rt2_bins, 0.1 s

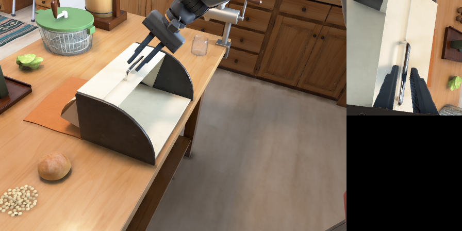R 736 -301 212, 53 26 -80, 83 0 55, 23. Camera 367 453 702, 22 -74 -64, -93 -36 10

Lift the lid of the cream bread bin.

0 128 128 128 128 128 128 191
